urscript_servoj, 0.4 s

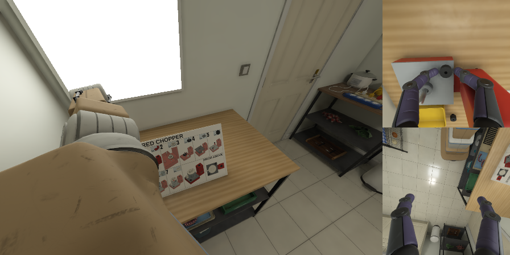R joints 150 -10 -146 63 -68 81 56, 410 -138 560, 0 0 -100, 0 100 0, 126, tips 0 -74 146, 0 74 147. L joints -33 84 -56 51 -1 34 -107, -2 746 60, 0 0 -100, 97 -23 0, 31, tips 0 24 146, 0 -24 147. Torso joints 684. Base. Head 57 40. Camera 59 76 723, 41 64 -65, 84 -54 0
servoj([2.6175, -0.1796, -2.5544, 1.0985, -1.1860, 1.4101, 0.9840]) # right
rq_move(0) # right
set_thumb([0.000, -0.074, 0.146]) # right
set_index([0.000, 0.074, 0.147]) # right
servoj([-0.5780, 1.4680, -0.9717, 0.8872, -0.0200, 0.5925, -1.8681]) # left
rq_move(192) # left
set_thumb([0.000, 0.024, 0.146]) # left
set_index([0.000, -0.024, 0.147]) # left
set_torso([0.684])
set_base([0.000, 0.000, 0.0000])
set_head([1.0009, 0.7011])

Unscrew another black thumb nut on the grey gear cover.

servoj([-0.5745, 1.4652, -0.9713, 0.8836, -0.0266, 0.5946, -1.8731]) # left
rq_move(210) # left
set_thumb([0.000, 0.020, 0.147]) # left
set_index([0.000, -0.019, 0.147]) # left
